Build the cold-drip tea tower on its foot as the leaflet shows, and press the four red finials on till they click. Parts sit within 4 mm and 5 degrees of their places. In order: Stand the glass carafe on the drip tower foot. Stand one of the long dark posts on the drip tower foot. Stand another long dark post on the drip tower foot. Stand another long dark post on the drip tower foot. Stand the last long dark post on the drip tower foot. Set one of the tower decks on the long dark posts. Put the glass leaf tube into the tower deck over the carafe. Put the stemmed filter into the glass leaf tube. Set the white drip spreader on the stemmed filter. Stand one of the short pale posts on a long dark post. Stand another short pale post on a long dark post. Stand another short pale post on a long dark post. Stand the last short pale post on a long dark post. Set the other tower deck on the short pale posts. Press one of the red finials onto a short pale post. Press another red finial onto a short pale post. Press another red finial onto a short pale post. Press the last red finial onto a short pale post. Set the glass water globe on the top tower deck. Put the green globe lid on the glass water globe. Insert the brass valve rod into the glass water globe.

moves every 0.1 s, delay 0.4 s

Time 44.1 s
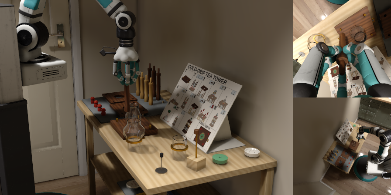C519 R483621656500600501589500545017t500484645i515495646m510513645r491514645l485495646e410490671

hold
hold
hold
R499500499
R499503499
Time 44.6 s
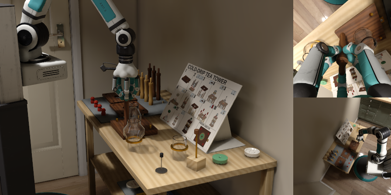C519 R483636655499600500592501540017t500484645i515495646m510513645r490514645l485495646e420494668

R499504499
R499504500
R499504500
R499504500
R500504500
R500504500
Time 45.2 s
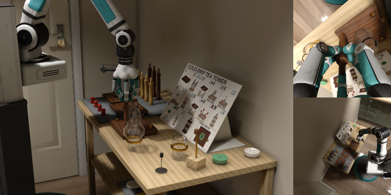C519 R482637655499600500592501540017t500484645i515495646m510513645r490514645l485495646e421495668

R499504500
R499503500i472510478l528511478
R499503500
R500504500
R499504500
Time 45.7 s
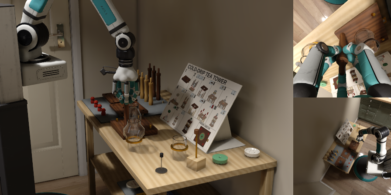C519 R482639655499600500592501540017t500484645i515495646m510513645r490514645l485495646e423496668

hold
hold
hold
hold
Rt500512493i483506489m489486490r509485489l517507489
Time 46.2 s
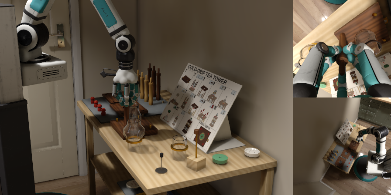C519 R482642655499600500592500540017t500485645i515496646m509513645r490514645l485495646e425497667

Rt500501499i498501499m499498499r501498499l502501499
Rt500499500i501500500m501500500r500501500l499500500
hold
Rt500500499i500500499m500500499r500500499
Rt500499499i500500499m500500499l500500499
Rt500496500i504499500m502503500r497503500l496499500
R500500499t500493500i507498500m504505500r496505500l494498500
R500497500t500496501i505498501m503504501r497503501l496498501
R500490500t500495501i505498501m503505501r497504501l495498501
R500480502t500493501i507497501m504506501r496506501l493498501
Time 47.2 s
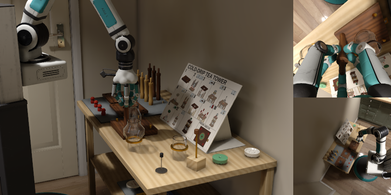C519 R482642655499600500592500540022t500482645i517495646m511515645r489516646l482495646e424496667

R501469505500499499500t500490500i509497500m506508500r494508500l490497500
R503463512t500490500i510496500m507509500r494509500l490497500
R506463524500498500500t500493500m504506500r495506500
R511468536
R514479544500498500500m501501500r499501500l498499500
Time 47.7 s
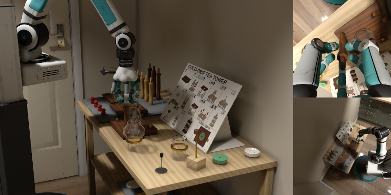C519 R483638655499600500592500540037t500473646i525492647m516522646r485522646l475492647e421495668

R515490549500497500500i501500500
R516497550501496500500
R515501550501496500500
R515502550501497500500
R515502551501496500500
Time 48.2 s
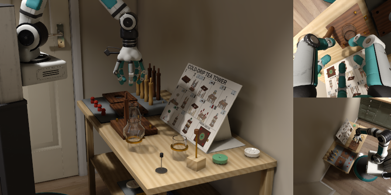C519 R487621670500600499590500543058t500463646i535488647m521530646r478530646l465489647e411490675

R515502550501496500500
R515502550501496500500
R516502550501496500500
R515502550501496500500
R515501550501496499500
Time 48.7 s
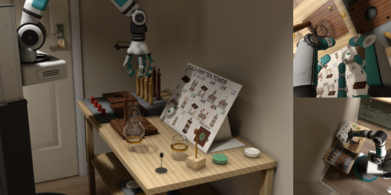C519 R496621698500600499587500549058t500463646i535488647m522530646r478530646l465489647e418493683

R515501550501496499500
R515501549501496500500
R515502549501496500500
R516502550501496499500
R515502550500497499500
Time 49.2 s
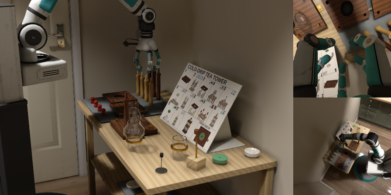C519 R505622726500600499583500556058t500463646i535488647m522530646r478530646l465489647e428500695

R515503549500497500500
R515506547501497500500
R513510542
R510513534501499499500
R506515521
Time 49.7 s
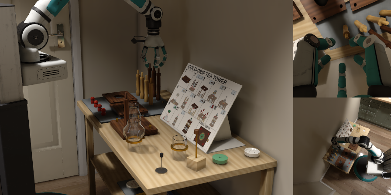C519 R513623754500600499579500561058t500463646i535488647m522530646r478530646l465489647e437511709

R503513509501499499500
R501506502
hold
R500499499
hold
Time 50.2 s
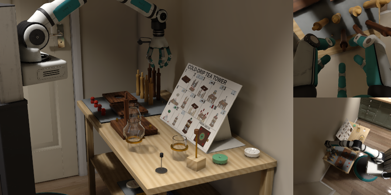C519 R520630775500600499577500564058t500463646i535488647m522530646r478530646l465489647e444527720

R500502499t500502500i497501500m499499500r501498500l503501500
R499509498500500501500t500505500i494502500m497496500r503496500l506502500
R499517498t500509500i491503500m495493500r505493500l509503500
R500524498t500510500i490503500m494491500r506491500l510503500
R500525499t500511500i489504500m493491500r507491500l511504500
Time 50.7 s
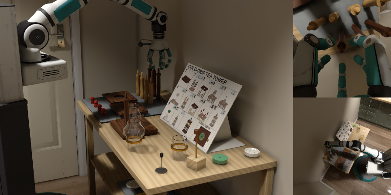C519 R520632776501600500576499564058t500463646i535488647m522530646r478530646l465489647e444528721

R499521499t500511500i489504500m493491500r507490500l511504500
R499514499i494502500m493491500r506492500l506502500
R499506498t500505500i494502499m497496500r503496500l506502499
Rt500501500m499498499r502498499
Rt500511494i483505491m491487491r510487491l517505491
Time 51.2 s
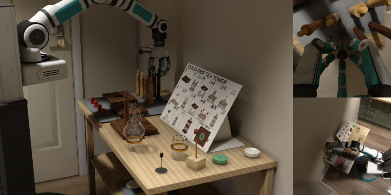C519 R520643776500600500576500564032t500477647i523493647m515520647r486520647l478493647e446533723

Rt500519487i473509481m484478481r516477481l527508481
Rt500520487i473509480m484478481r516477480l527509480
Rt500518488m484479482r516478481
Rt500520487i472509479m483477480r517476479l528509479
Ri471509478m483476479r517475478l529510478
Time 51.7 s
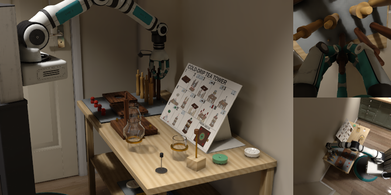C519 R520646776500600500576500564018t500483646i516495647m510514646r490514646l484495647e447535723

R500497499t500521486i470509477r518474477l530510477
R500490499
R500481498
R500471494
R501466486
R504468473500501500500
R507476460
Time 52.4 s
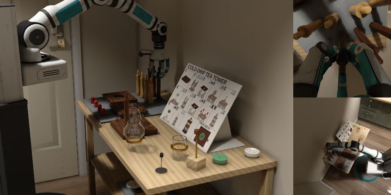C519 R520644776500600500576500564017t500484645i515495646m510513645r491514646l485495646e447534723

R508487452500502501500
R507496449500502501500i471510477m482477479r517474477
R505500449500502500500
R501501449500502500500
R497501448499502500500
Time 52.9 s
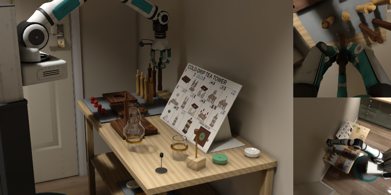C519 R522629765500600500577500564017t500484645i515495646m510513645r491514646l485495646e444523715

R495501448499503500500
R493501449500503500500
R490501450500503500500
R488501450499503500500
R488501450499502500500
